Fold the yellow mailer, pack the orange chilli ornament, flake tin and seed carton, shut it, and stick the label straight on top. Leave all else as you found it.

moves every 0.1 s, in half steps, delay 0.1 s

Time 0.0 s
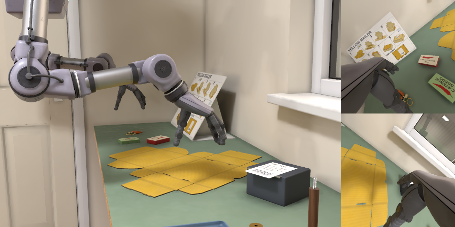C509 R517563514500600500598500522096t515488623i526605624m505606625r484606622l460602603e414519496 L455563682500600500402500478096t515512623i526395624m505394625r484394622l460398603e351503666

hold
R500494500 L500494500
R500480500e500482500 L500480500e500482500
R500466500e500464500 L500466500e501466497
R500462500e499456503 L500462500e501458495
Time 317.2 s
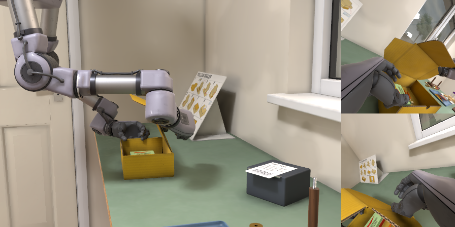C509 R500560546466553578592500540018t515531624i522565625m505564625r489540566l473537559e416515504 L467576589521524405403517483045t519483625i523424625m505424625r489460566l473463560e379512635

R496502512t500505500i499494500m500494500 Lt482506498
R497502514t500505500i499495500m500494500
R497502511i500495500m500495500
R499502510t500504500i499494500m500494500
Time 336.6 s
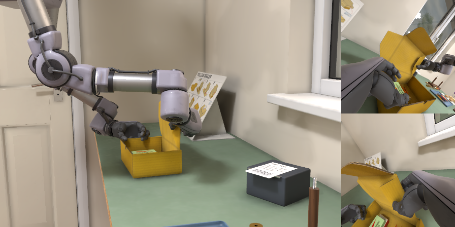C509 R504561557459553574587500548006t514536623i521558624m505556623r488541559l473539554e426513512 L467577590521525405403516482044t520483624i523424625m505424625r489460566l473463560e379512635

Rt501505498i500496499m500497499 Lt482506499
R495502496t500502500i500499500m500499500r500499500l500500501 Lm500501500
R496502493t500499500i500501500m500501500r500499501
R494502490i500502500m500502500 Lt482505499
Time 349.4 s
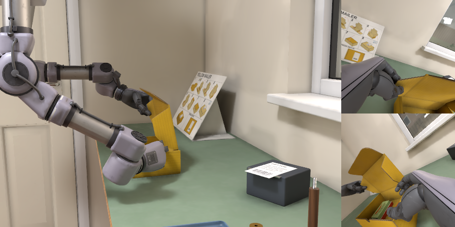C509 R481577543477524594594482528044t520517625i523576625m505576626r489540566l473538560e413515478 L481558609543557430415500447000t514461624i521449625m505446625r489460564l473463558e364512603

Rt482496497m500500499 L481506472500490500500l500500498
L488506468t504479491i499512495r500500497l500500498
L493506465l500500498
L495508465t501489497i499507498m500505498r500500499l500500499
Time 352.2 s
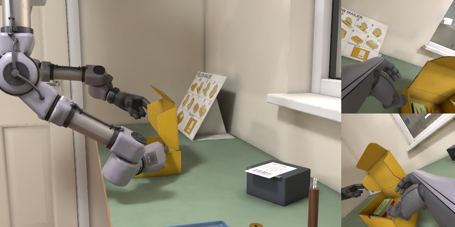C509 R480577543477525594594481528042t523520625i523575625m505578626r489540564l473538558e414515478 L475561612541556429414500450046t515484624i523422625m505423626r489460566l473463559e359510611

L530508515497534499500
L531506516497534499500
L531508516498534501500
L531508516498536501500
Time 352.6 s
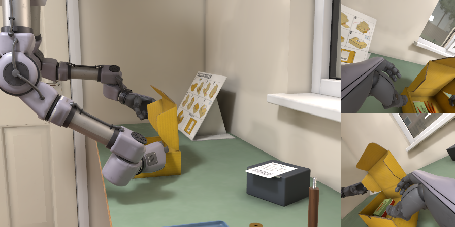C509 R480577543478525594594481528042t523520625i523576625m505578626r489540564l473538558e414515478 L481563615524554419404500472046t515484624i523423625m505423626r489460566l473463559e372511624

L533508515497536499500
L524504513499528498500
L511502507
hold
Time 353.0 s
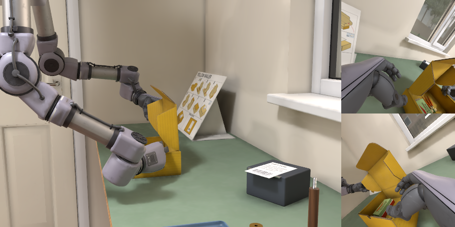C509 R481577543477525594594481528043t523519625i523576625m505578626r489540564l473538558e414515478 L487564618505553415400500495046t515484624i523423625m505423626r489460566l473463559e390511630

hold
hold
L511500472500506500500
L522500444500510500500
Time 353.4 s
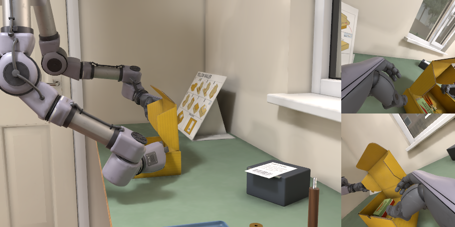C509 R480577543477525594594481528043t523519625i523576625m505578626r489540564l473538558e414515478 L487564618503553415400500496046t515484624i523423625m505423626r489460566l473463559e391510631

L525498433500510500500
L512496442
L505492450500502500500
L501492455t500498500i500502500m500502500
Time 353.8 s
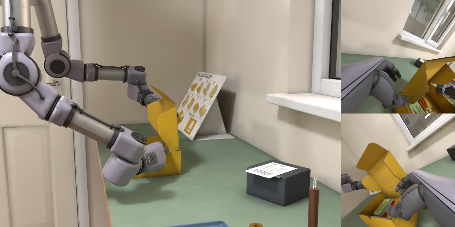C509 R480577543477525594594481528043t523519625i523576625m505578626r489540564l473538558e414515478 L491563606498553415400500502046t515484624i523423625m505423626r489460566l473463559e395513622

L502492461t500495500i500505500m500505500
L504492467m500505500
L506494471t501495500i500505500m500505500
L505498478t501495500i500505500m500505500
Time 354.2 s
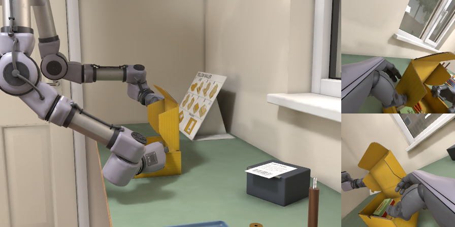C509 R480577543477525594594481528042t523519625i523576625m505578626r489540564l473538558e414515478 L492562598498553415400500503039t514481624i523427625m505427626r489460566l473463559e395515615

L503500482t502495500i500505500m500505500
L502500485t501500500i500505500m500506500
L501500483i500501500m500506500
L502500485i500499500m500506500
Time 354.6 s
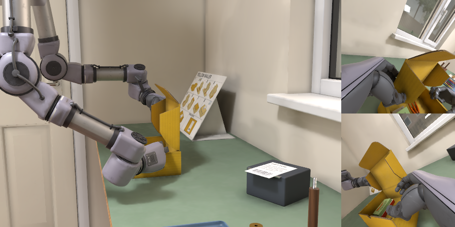C509 R480577543478525594594481528042t523519625i523576625m505578626r489540564l473538558e414515478 L493561594498553415400500503031t514478625i522432625m505433626r489460566l473463559e395515612

L502502487m500506500
L503502489t502493499i500503499m500502499
L504502488t502489498i500505499r500500499l500500499
L504502488i500506499m500501498r500500497l500500498
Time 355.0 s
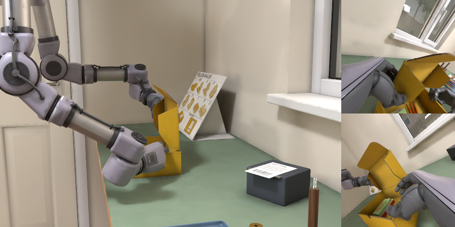C509 R481577543478525594594481528042t523519625i523576625m505578626r489540564l473538558e414515478 L494561591498553415400500503030t513480624i522432625m505438626r489460566l473463559e396515610

L504502491m500502499
L504502495i500503500m500504499r500500497l500500498
L504500495t501495500i500503500m500504499r500499498l500499498
L506500494t501494499i500504499m500504499r500499498
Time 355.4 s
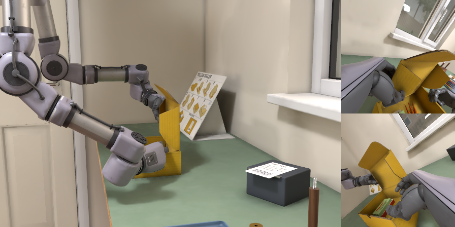C509 R481577543478525594594481528042t523519625i523576625m505578626r489540564l473538558e414515478 L495561590498553415400500502019t514472623i522437624m505439624r489460563l473463557e397515608

L507500496t501492499i500504499m500504499r500499498l500499498
L507500496t501491498i500505499m500504499l500499498
Lt501491498m500504499r500500498
Lt501491498i500505499m500504499l500499498
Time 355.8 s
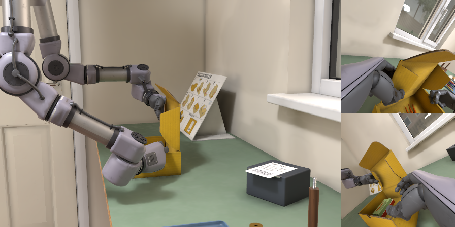C509 R481577543478525594594481528042t523519625i523576625m505578626r489540564l473538558e414515478 L497561589498553415400500503011t514468623i522441624m505443623r488459560l473461555e399515607

Lt501491498i500505499m500505499r500499498
Lt501494498m500503499
L495502503t500499500i500501500m500501500r500500501l500500501
L493502504t500501500i500498500m500498500
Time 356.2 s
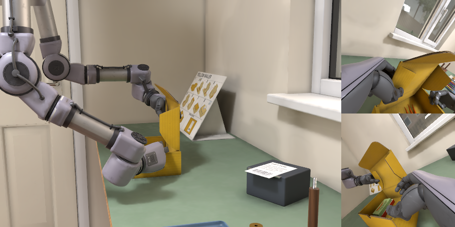C509 R481577543478525594594481528042t523519625i523576625m505578626r489540564l473538558e414515478 L497561589498553415400500502005t514465622i521444624m505446623r488458558l472460553e399515607

L491500505t500502500
L491500505i500498500m500498500
L491500508t501501500i500498500m500499500
L491500508t501501499i500497499m500497499
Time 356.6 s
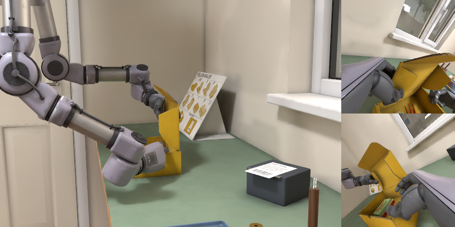C509 R480577543478525594594481528042t523520625i523576625m505578626r489540564l473538558e414515478 L496561589498553415400500502012t513469623i522440624m505443624r488459560l472460554e398515608

L491500508t501507500i501492500m500490500r500501502l500501502
L491500508t501513501i501486501m500483500r500501504l500502503
L493500511t501518501i502481501m500480501r500501505l500501504
L491502512t502519500i501487501m500486501l500501503
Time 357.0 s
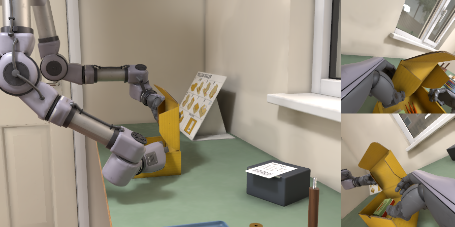C509 R480577543478525594594481528042t523520625i523576625m505578626r489540564l473538558e414515478 L494561591498553415400500502029t514476623i522432624m505433624r489459561l473461556e396515609

L492502514t502515499i501494500m500494501r500500502
L491502517t501510499r500500501l500500501
L492502521t500499500r500500501l500500501
L492502526t499494501
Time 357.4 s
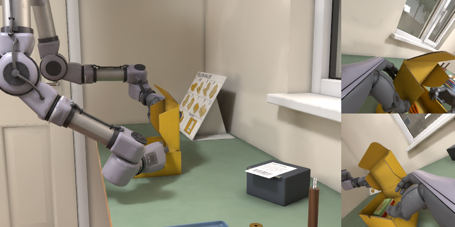C509 R480577543478525594594481528042t523520625i523576625m505578626r489540564l473538558e414515478 L493561594498553415400500502062t516496623i524420625m505419625r489460565l473462559e395515612

L490506534t499492501
L487508545
L476508554t500497500
L469504554t500497500
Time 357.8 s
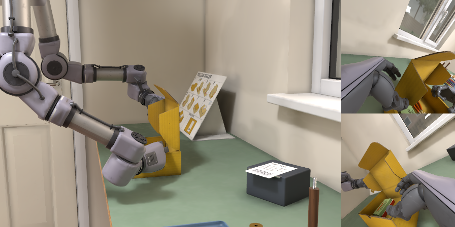C509 R480577543478525594594481528042t523520625i523576625m505578626r489540564l473538558e414515478 L492562600498553415400500502055t515490624i524420625m505419625r489460566l473462559e395514617

L477502535
hold
hold
hold
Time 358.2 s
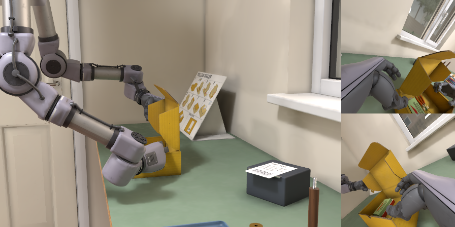C509 R480577543478525594594481528042t523520625i523576625m505578626r489540564l473538558e414515478 L488563608498553415400500502052t515487624i524420625m505419625r489460566l473462559e392513624

hold
hold
R494504490498508504500
R497486483498514504500
R495466484500512504500
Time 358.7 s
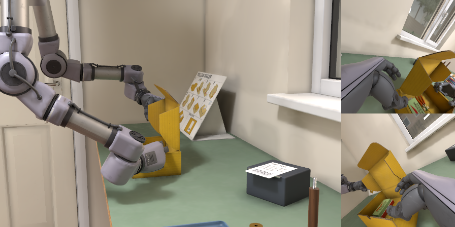C509 R480577542480526594595481525042t521520625i523576625m505578626r489540564l473538558e412515477 L488563608498553415400500502052t515487624i524420625m505419625r489460566l473462559e392513624

R499450491
R501462497t499498500m500501500r500500502l500499502
R500486500502502499500m500501500
hold
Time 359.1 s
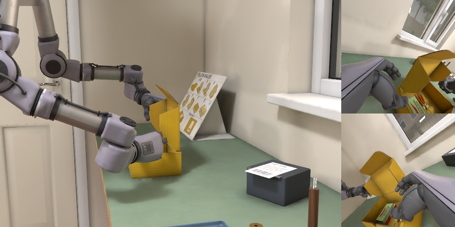C509 R480569540484526595596483521042t515518625i523576625m505576626r489540565l473538559e404513473 L488563608498553415400500502052t515487624i524420625m505419625r489460566l473462559e392513624

hold
L491502528
L487502552
L488500547
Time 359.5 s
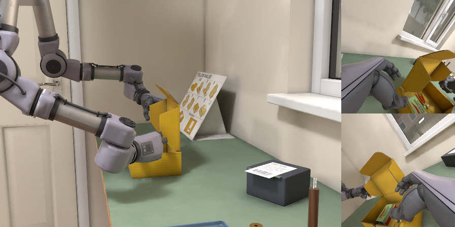C509 R480569540485525595596482520043t515518625i523576625m505576626r489540566l473537560e404513473 L487563611498553415400500502052t515487624i524420625m505419625r489460566l473462559e392512625

hold
hold
hold
hold
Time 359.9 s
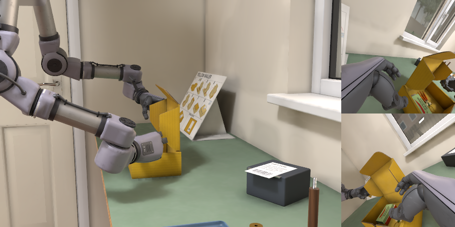C509 R480569540484525596596482520043t515518625i523576625m505576626r489540566l473537560e404513473 L486563615498553415400500502052t515487624i524420625m505419625r489460566l473462559e391511630

hold
L502502499
hold
L502502499
hold
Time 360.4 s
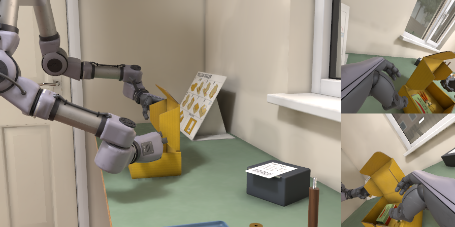C509 R480569540484525596596482520043t515518625i523576625m505576626r489540566l473537560e404513473 L486563615498553415400500502052t515487624i524420625m505419625r489460566l473462559e392511629

hold
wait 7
R506464468502498499500t500497500i500504501m500503500 L499474491506510494500t500504500i500496500m500497500
R512426439503496498500t500496500m500504500 L499454482511516491500t500505500i500495500m500495500
R509400427504494500500t500496500i500504500 L501462483508514493500
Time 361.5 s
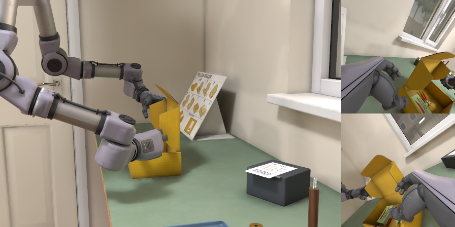C509 R481565537484525596596482521046t515516625i523578626m505578626r489540566l473537560e403513471 L486559614496555417400503507055t515488624i524418625m505418625r489460566l473462559e391511629

R498396443507490500500
R487392463511486503500 L501498502
R484390477510484501500 L500500500
R497404507506480491500
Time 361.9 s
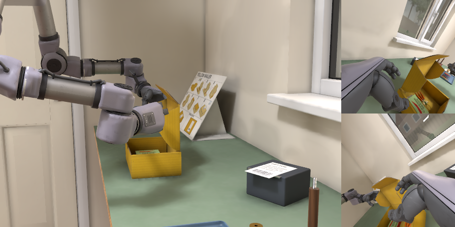C509 R480543526476520595594481528052t515514625i524580625m505580626r489540566l473537560e401505452 L486557613493557418401504511062t515491624i524415625m505415625r489460566l473462559e391511629

R519422540503478475500
R543436572500476461500
R559446586497478453500
R566446591493480450500
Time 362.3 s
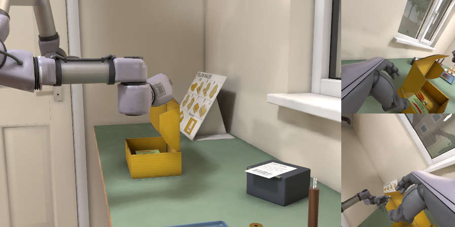C509 R485528535466526590583463542052t515513625i524580625m505580626r489540566l473537560e406505451 L486557612494557418401504511062t515491624i524415625m505415625r489460566l473462559e391511629

R566444591491482450500
R563438586490484452500
R562434584489484455500
R563428581486486457500
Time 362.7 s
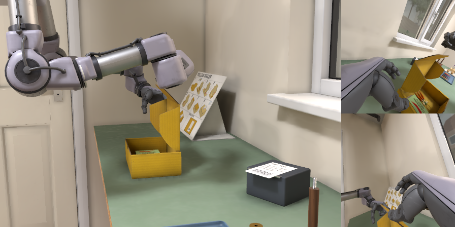C509 R498516553467543584560441554052t515513625i524580625m505580626r489540566l473537560e422514474 L486557612494557418401504511062t515491624i524415625m505415625r489460566l473462559e391511629

R556430574485488460500
R534456545492494475500
R512484516
hold
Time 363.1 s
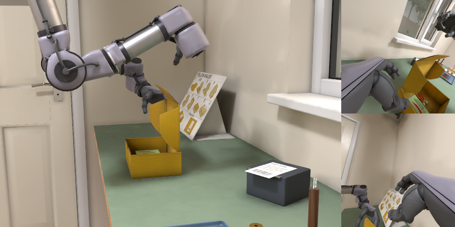C509 R508505565472557578541434563052t515513625i524580625m505580626r489540566l473537560e436513494 L486556613494557418401504511062t515491624i524415625m505415625r489460566l473462559e391511629

hold
R500500500
hold
B501504495
B505514481
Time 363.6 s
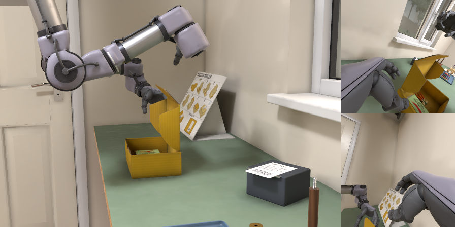C509 R508505565473556578542434563052t515513625i524580625m505580626r489540566l473537560e436513494 L486557612493557418401504511062t515491624i524415625m505415625r489460566l473462559e391511629

B509528463
B514539448
L500498504502500499500 B515542444
B514538447
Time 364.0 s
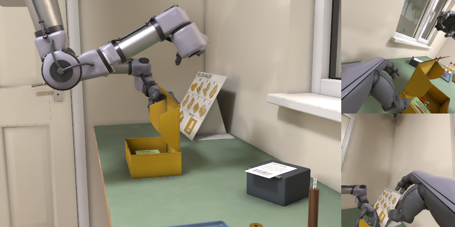C509 R510505564480556580547434558052t515513625i524580625m505580626r489540566l473537560e433514500 L492557614486557419402504520062t515491624i524415625m505415625r489460566l473462559e400511639

B509527462
B504514481
hold
hold
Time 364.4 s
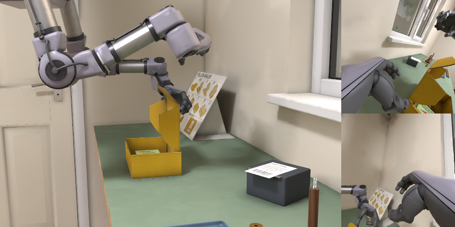C509 R514505564489556582554434553052t515513625i524580625m505580626r489540566l473537560e429514509 L502556615477558422405504531062t515491624i524415625m505415625r489460566l473462559e412511651

hold
hold
hold
hold
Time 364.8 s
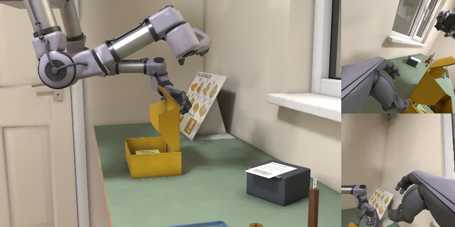C509 R513505564489556582553434553052t515513625i524580625m505580626r489540566l473537560e429514509 L501557615477557421405504531062t515491624i524415625m505415625r489460566l473462559e412511650

R495522508492494495500 L512516474508518486500
R490544515487488489500 L525532448518536473500
R489554516483486487500 L535538430523546465500
R489556516483486487500 L531538432523546465500
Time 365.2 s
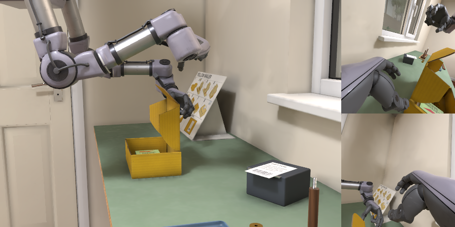C509 R512511565487562578547435559052t515513625i524580625m505580626r489540566l473537560e429513511 L504561608473566430412513546062t515492624i524415625m505415625r489460566l473462559e417512644

R487556517483486487500 L526538435523546465500
R490556518482484485500 L527538432523546465500
R489554516480484486500 L527540432523544465500
R489550516483486487500 L528540434523544465500
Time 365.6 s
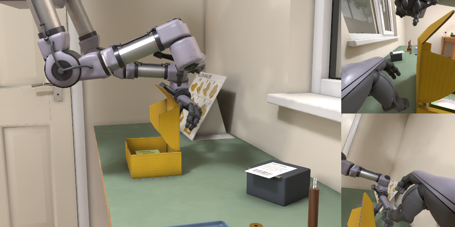C509 R510524569486572568534439572052t515513625i524580625m505580626r489540566l473537560e430513517 L510570595472583451437523574062t515492624i524415625m505415625r489460566l473462559e433511629

R492532510489492493500 L526540435525546464500
R498510504 L524536439523542468500
R500500500 L515524458514528477500
L505508485
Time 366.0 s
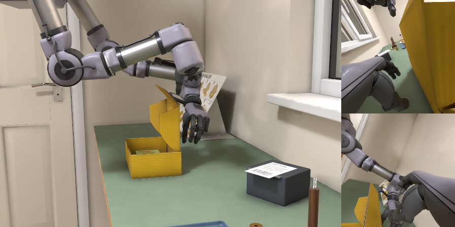C509 R508529570486577562528443577052t515513625i524580625m505580626r489540566l473537560e431512522 L515578583482594472468521592062t515492624i524415625m505415625r489460566l473462559e446505616

hold
L501500502
hold
hold
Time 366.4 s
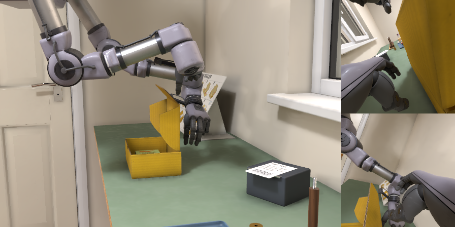C509 R508529570486577562528443577052t515513625i524580625m505580626r489540566l473537560e431512522 L515579582483595473470521593062t515492624i524415625m505415625r489460566l473462559e447504614

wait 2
R489512493500502500500
R475524485502504499500 L502500499
R464524482 L502500496500502500500
R463516485503502498500 L501500495
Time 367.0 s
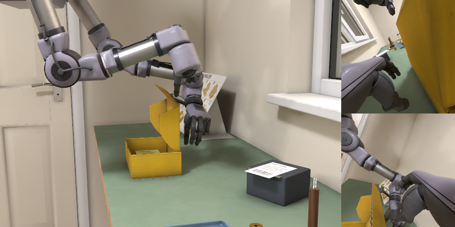C509 R506531569487577563529442576052t515513625i524580625m505580626r489540566l473537560e428513520 L516579582483595473470521593062t515492624i524415625m505415625r489460566l473462559e448504614

R462510490506500499500
R457510491508500498500 L501502497
R459510490506500499500 L502500496
R459512490506500499500 L502500496500502500500
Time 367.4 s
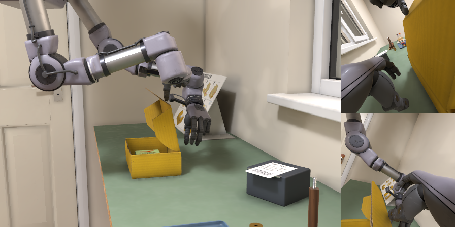C509 R498534567489575566529439574051t515514624i524580625m505580626r489540566l473537560e419515517 L516579582483595473470521593062t515492624i524415625m505415625r489460566l473462559e449503614

R460514492506500499500t500498500 L501500497
R460516492505500497500 L498502497
R460520492504500500500t500497500 L493502497
R462522490504500500500 L485504495
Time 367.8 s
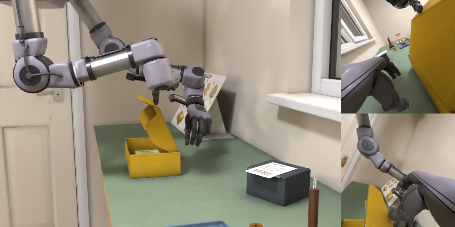C509 R490536565490572568528436572050t515515624i524580625m505580626r489540566l473537560e410516513 L516579581483595473471521593062t515492624i524415625m505415625r489460566l473462559e450503613

R463524492506500499500 L479506496
R464524491t500496500 L476508496
R465528493504500500500 L479508496
R467530492505500497500 L481508495
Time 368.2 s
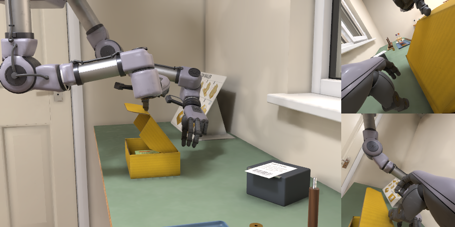C509 R482541563491570571527433570051t515515624i524580625m505580626r489540566l473537560e403516510 L513580580483595473471521593062t515492624i524415625m505415625r489460566l473462559e445505612

R466536490505500497500t500496500 L481508495
R464542491506500499500 L479508496
R464548491506500499500 L477508497
R470546493506500499500 L479506496
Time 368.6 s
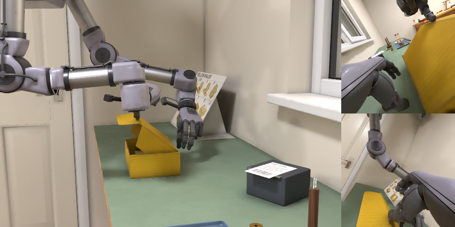C509 R475548561492568573526430567052t515514624i524580625m505580626r489540566l473537560e397515507 L509582579483595473471521593062t515492624i524415625m505415625r489460566l473462559e441507612

R486524497 L486504497
R505494501498500501500
R531460509492498502500
R550438514489498504500
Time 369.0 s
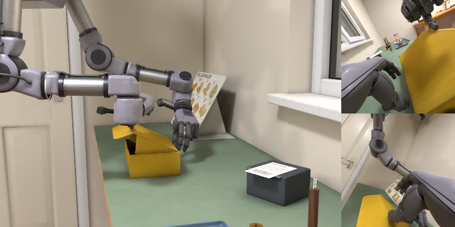C509 R472553561492566575526429565053t515512624i524580625m505580626r489540566l473537560e396515505 L505583579483595473471521593062t515492624i524415625m505415625r489460566l473462559e438509611

R566430516488500503500
R569436517490500503500t499499500
R563436516489500504500
R553434515489500504500t500502500
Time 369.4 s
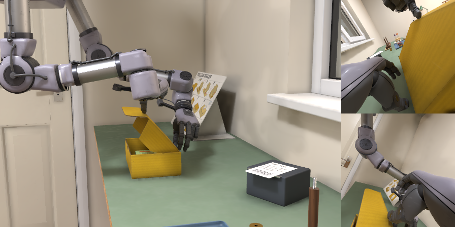C509 R483540563490571569527435571054t515511624i524580625m505580626r489540566l473537560e404516511 L506583579483595473471521593062t515492624i524415625m505415625r489460566l473462559e438509611

R528458509
hold
hold
Rt500501500
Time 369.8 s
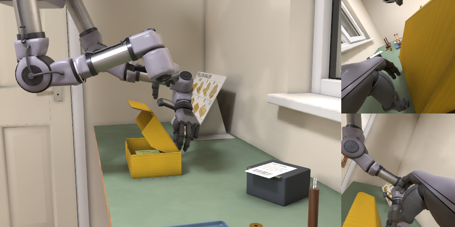C509 R491531565488575566529439574053t515512624i524580625m505580626r489540566l473537560e412516516 L506583579483595473471521593062t515492624i524415625m505415625r489460566l473462559e438509611

R497500499
R475504494 L497500499
R452510489502502499500 L495500499500502500500
R436516487503502498500
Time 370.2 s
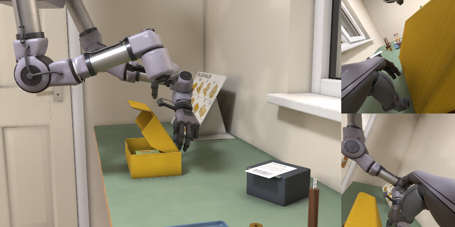C509 R489531565489574566529439574052t515513624i524580625m505580626r489540566l473537560e410516515 L506582579483595473471521593062t515492624i524415625m505415625r489460566l473462559e438509611

R441518487503502498500 L493500497
R456524489504500500500 L496500498
R464532491506500499500 L493500497
R470536493506500499500
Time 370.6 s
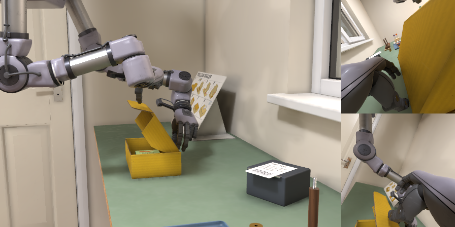C509 R477535562490573568529437572052t515513624i524580625m505580626r489540566l473537560e398515511 L504583578482595474472521594062t515492624i524415625m505415625r489460566l473462559e437509610

R470538493506500499500
R470540493506500499500
R473540493507500496500
R477540493507500496500
